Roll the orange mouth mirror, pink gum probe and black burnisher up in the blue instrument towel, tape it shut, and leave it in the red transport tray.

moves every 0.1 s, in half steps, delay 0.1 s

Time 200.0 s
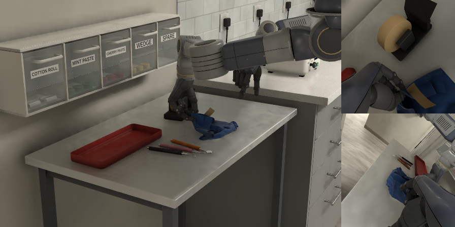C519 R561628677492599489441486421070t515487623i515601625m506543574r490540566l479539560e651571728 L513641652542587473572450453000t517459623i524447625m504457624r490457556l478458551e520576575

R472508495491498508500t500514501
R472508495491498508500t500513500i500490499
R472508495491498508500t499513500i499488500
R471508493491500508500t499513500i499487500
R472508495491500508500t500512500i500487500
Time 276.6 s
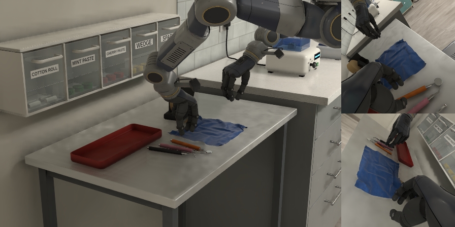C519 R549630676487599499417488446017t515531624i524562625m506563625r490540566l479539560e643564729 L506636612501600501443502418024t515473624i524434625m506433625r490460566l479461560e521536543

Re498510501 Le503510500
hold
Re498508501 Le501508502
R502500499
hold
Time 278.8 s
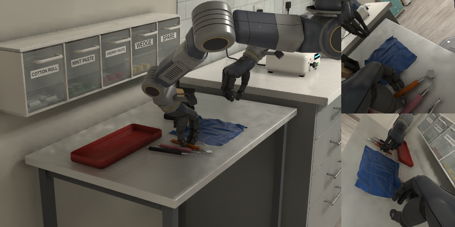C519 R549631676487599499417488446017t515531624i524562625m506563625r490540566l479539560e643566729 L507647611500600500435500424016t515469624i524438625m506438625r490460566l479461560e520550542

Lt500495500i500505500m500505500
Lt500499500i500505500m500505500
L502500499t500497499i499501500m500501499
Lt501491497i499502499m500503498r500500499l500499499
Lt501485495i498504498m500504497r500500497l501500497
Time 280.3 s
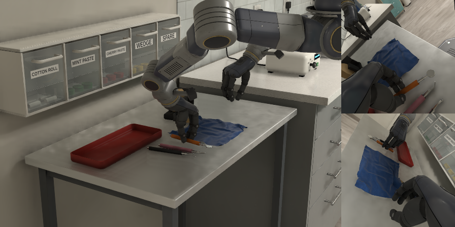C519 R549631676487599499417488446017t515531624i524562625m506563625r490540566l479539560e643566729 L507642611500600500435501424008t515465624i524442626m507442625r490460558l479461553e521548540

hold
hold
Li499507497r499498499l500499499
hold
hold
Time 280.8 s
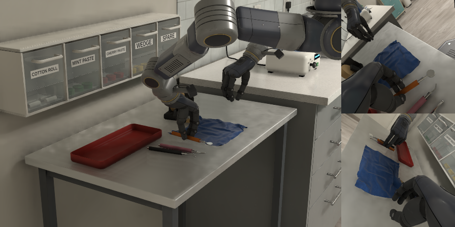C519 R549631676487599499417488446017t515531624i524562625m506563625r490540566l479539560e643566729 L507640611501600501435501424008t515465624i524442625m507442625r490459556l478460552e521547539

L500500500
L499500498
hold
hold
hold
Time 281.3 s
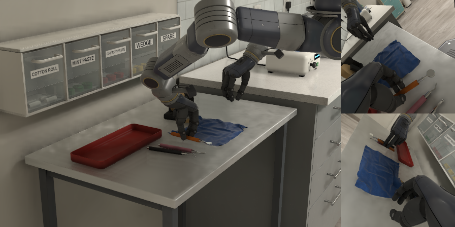C519 R549631676487599499417488446017t515531624i524562625m506563625r490540566l479539560e643566729 L507640611501600501435501424008t515465624i524442625m507442625r490457556l478459551e521548539

L507496505507486499500
L511494509514472498500
L511494509517468496500
L512494511519468494500
L512496511517466496500
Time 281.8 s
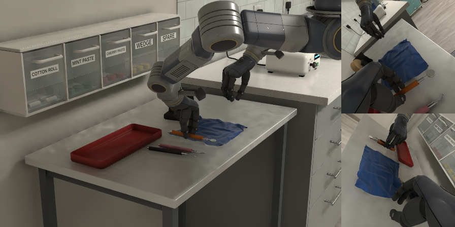C519 R549631676487599499417488446017t515531624i524562625m506563625r490540566l479539560e643566729 L508639614502599511452511413008t515465624i524442625m507442625r490457556l478459551e524549533

L512496511517466496500
L512494511517468496500t502486496m499508496l500499500
L512494511519468497500
L513494510519468497500
L515496511517468496500
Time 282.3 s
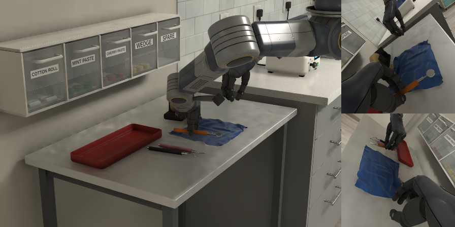C519 R549631676487599499417488446017t515531624i524562625m506563625r490540566l479539560e643566729 L511638618499596528481528406008t515465625i524442625m506443625r490457556l478458551e529555520

L513496512517468496500
L513496512517468496500
L513498510517468496500
L515498511516468497500
L517498517506468495500
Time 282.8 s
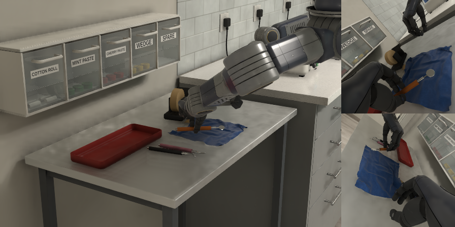C519 R549631676487599499417488446017t515531624i524562625m506563625r490540566l479539560e643566729 L514638621492590542512543411008t515465625i524442625m506443625r490457556l478458551e538567510

L521500522496468493500
L522500526489468491500
L522502526485470489500
L522504523482470489500
L522504523482468489500
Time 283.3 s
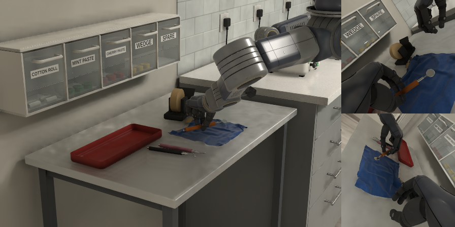C519 R549631677487599499417488446017t515531624i524562625m506563625r490540566l479539560e643566729 L519638628489594533541535416008t515465625i524442625m506443625r490457556l478458551e533566516

L522502523484468490500
L521502524484468490500e459482587
L521504524482468489500
L521504524482468489500
L521504524484470490500
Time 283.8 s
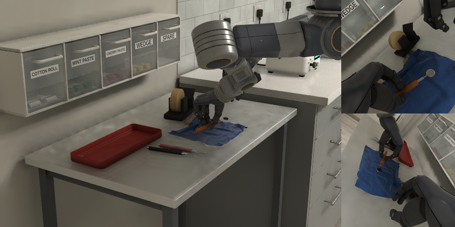C519 R549631677487599499417488446017t515531624i524562625m506563625r490540566l479539560e643566729 L525640634492599515568516429008t515465625i524442625m506443625r489457556l478458551e521560538

L521506522484470490500
L517512517485474492500e491508573
L513516512489480493500
L508522509495488497500
L504526502
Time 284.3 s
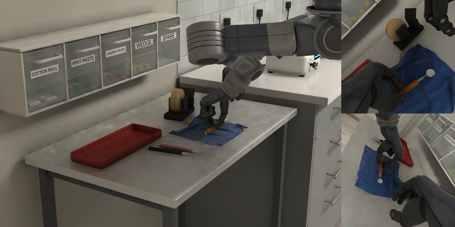C519 R549631677487599499417488446017t515531624i524562625m506563625r490540566l479539560e643566729 L530643639499600501584502446008t515465625i524442625m506443625r490457556l478458551e517563558

L503516497
L500504497
hold
Lt500486495i499506498m499507497
hold
L502500499e504532483
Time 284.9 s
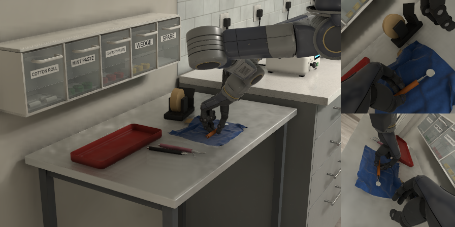C519 R549631677487599499417488446017t515531624i524562625m506563625r490540566l479539560e643566729 L530646639499600500584501446008t515465625i524442625m506443625r489457556l478458551e518566560

Le513568468
Le520582465
L500498497500500500500e527584467
Le532584470
Le537582476
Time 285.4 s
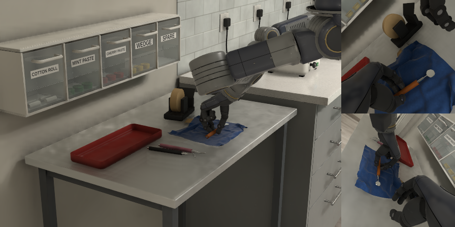C519 R549631677487599499417488446017t515531624i524562625m506563625r490540566l479539560e643566729 L530646639499600500584501446008t515465624i524442625m505443625r490457556l478458551e522582553

Le543578482
Le548576486
Le553574492
Le557572496
Le561568501
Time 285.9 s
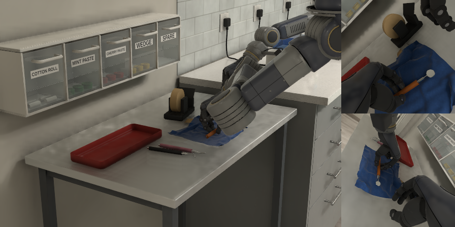C519 R549631677487599499417488446017t515531624i524562625m506563625r490540566l479539560e643566729 L530646639499600500584501446008t515465624i524442625m505443625r489457556l478458551e534604548

Le563562507
Le566558510
Le568552516
Le568548518
Le566542523
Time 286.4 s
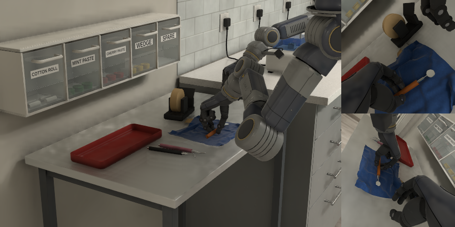C519 R549631677487599499417488446017t515531624i524562625m506563625r490540566l479539560e643566729 L530646639499600500584501446008t515465624i524442625m505443625r490457556l478458551e552621549

Lt501490497i499505498m500505498e558532522
Lt500497499i500501499m500501499
L500500500t500501500i500499500m500499500
L497500500t500502500i500498500m500498500
L497496500t500503500i500497500m500497500
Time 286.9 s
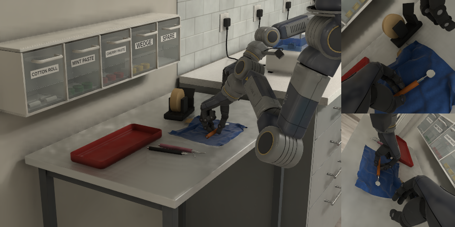C519 R549631677487599499417488446017t515531624i524562625m506563625r490540566l479539560e643566729 L530646639499600500584501446010t515467624i525441625m506442625r489457556l478458551e563627553

L499490498t500504500i500495500m500495500
L499482496m500495500r500501502l500500503
L489466483r500502506l501502505
L474456467i499499500r500501504l501502506
L452464441i499499500m501499500r501503504
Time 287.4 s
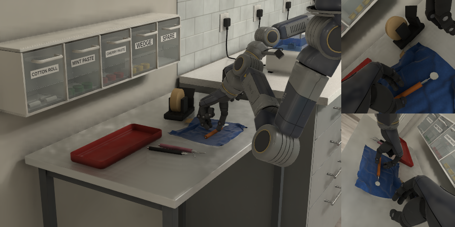C519 R549631677487599499417488446017t515531624i524562625m506563625r490540566l479539560e643566729 L528642638499600501584501446020t515471624i524436625m506436625r490458558l478459554e561626553

L439478425500502500500r501502503
L445488432500512500500r500501503l500500502
L459496448500524500500r500500502
L473500465500534500500r500500502
L481502477500542500500r500500502l501501501
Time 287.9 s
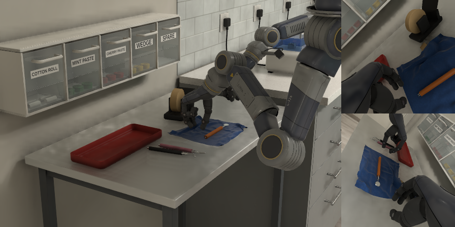C519 R549631676487599499417488446017t515531624i524562625m506563625r490540566l479539560e643566729 L515636622499600501579501439021t515471624i523435625m507435625r490461564l478460559e563626544

L484502482500544500500r500499502e484482466
L486504480500544500500
L486504480500546500500
L486504480500546500500
L486504480500544500500
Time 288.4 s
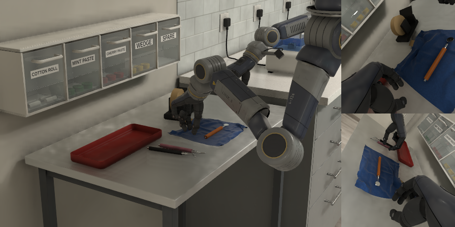C519 R549631677487599499417488446017t515531624i524562625m506563625r490540566l479539560e643566729 L510638617500600501547501412021t515471624i523435625m507435625r490460566l479461560e560621536

L486504483500544500500
L486504483500546500500
L486504480500546500500
L486504480500544500500
L487504482500544500500
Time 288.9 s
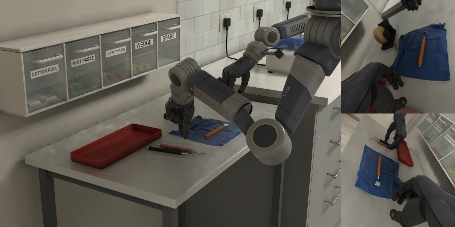C519 R549631676487599499417488446017t515531624i524562625m506563625r490540566l479539560e643566729 L505639612500600501506501400021t515471624i523435625m507435625r490460566l479461560e552615532

L486504483500546500500
L486504483500546500500e460466505
L484504482500544500500e461466507
L489504483500540500500e465472511
L495502491500524500500e479484510
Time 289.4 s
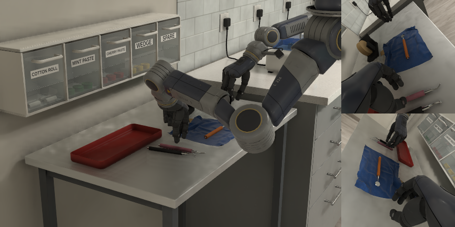C519 R549631676487599499417488446017t515531624i524562625m506563625r490540566l479539560e643566729 L501640607501600500464501407021t515471624i523435625m507435625r490460566l479461560e542607533

hold
hold
L502502499500500500500
L500512497
L503524497
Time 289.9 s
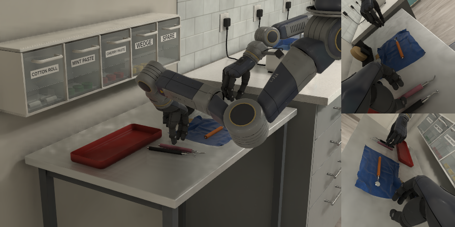C519 R549631676487599499417488446017t515531624i524562625m506563625r490540566l479539560e643566729 L500641606501600500454501411021t515471624i523435625m507435625r490460566l479461560e540605534

L503526497501500502500
L502524499
L502514499
hold
hold
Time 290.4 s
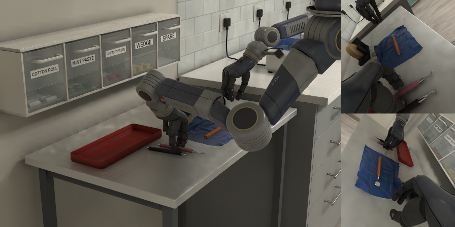C519 R549631676487599499417488446017t515531624i524562625m506563625r490540566l479539560e643566729 L500647606500600501454501411021t515471624i523435625m507435625r490460566l479461560e542607534

L502502499t501496500i500503500m500504500
Lt501495500i500504500m500505500
Lm500505500
L502504499t500494500i500504500m500505500
Lt500494500i500504500m500505500
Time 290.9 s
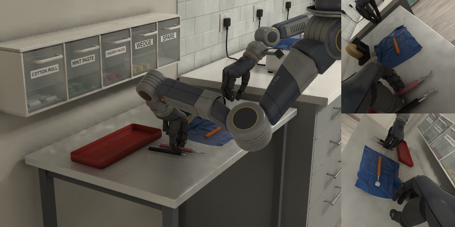C519 R549631676487599499417488446017t515531624i524562625m506563625r490540566l479539560e643566729 L500647605500600501454501411014t515468625i523439625m507440625r490460566l479461560e542607534

Lt500494500i500504501m500505500
Lt500498499i500504500m500500499
Lt500494498i500501499m500502499
Lt501488496i499503498m499505498r500500498l500500499
Lt501483495i499505498m499507498r500500497l500500497
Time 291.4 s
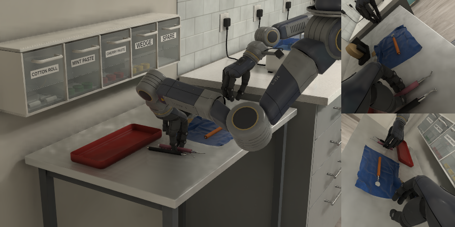C519 R549631676487599499417488446017t515531624i524562625m506563625r490540566l479539560e643566729 L500647605500600501454501411010t515467625i524442625m507442625r490460566l479461560e541607534

Lt501482495i499506498m499508497l501500497
Li499507498r500500497
L503502500r500500497l501499497
L503498500
L503492500r500500497l500500498
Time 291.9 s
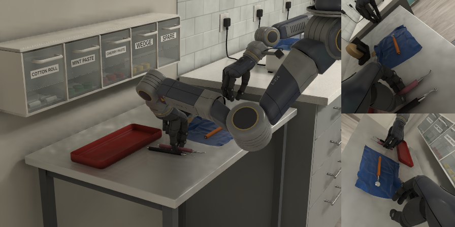C519 R549631676487599499417488446017t515531624i524562625m506563625r490540566l479539560e643566729 L500647605500600501454501411008t515465625i524442625m506443626r491460562l479461555e541607534

L503482500m500508496r500500497l500500498
L502474499
L502474499
L503476500r499499498l500499498
L503486500
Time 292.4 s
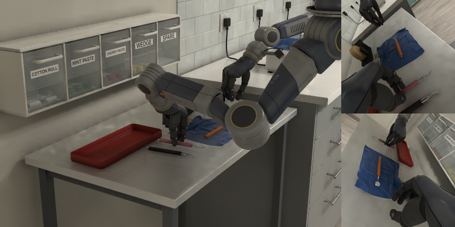C519 R549631676487599499417488446017t515531624i524562625m506563625r490540566l479539560e643566729 L500642605500600501454501411008t515465625i524442625m507443626r491460558l479460553e541606534

hold
Lr500498499l500499499
hold
L505498503
L523490530e494498508
L543484560500498500500e493500519
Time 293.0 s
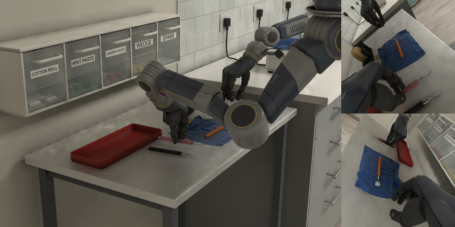C519 R549631676487599499417488446017t515531624i524562625m506563625r490540566l479539560e643566729 L501640606500600501454501411008t515465625i524442625m507443626r490458556l478459551e540605534

L550484568500494500500e495506525
L545490562500490500500e500510521
L532494544500478500500
L520498527500464500500
L516500518500460500500
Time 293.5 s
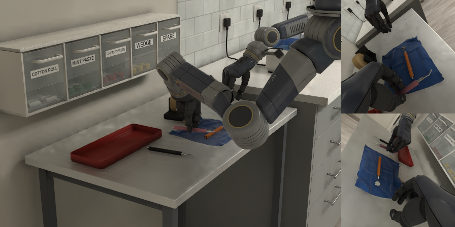C519 R549631677487599499417488446017t515531624i524562625m506563625r490540566l479539560e643566729 L511638622500600500466500406008t515465625i524442625m507443626r490458556l478459551e540608538

L516500518500460500500
L515500521501460502500
L515502521501458502500
L514502520500458500500
L514502520500460500500
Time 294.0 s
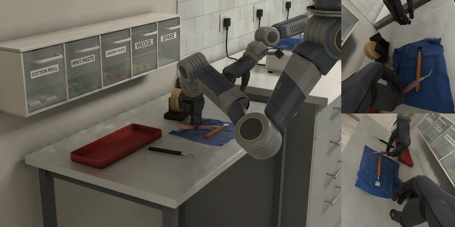C519 R549631677487599499417488446017t515531624i524562625m506563625r490540566l479539560e643566729 L515638628500600501505501400008t515465625i524442625m507443626r490458556l478459551e548614538

L515502521500460500500e515516511
L515500521500460500500e512514514
L514500520500460500500e514516520
L516502518500458500500e514516525
L516502518500458500500
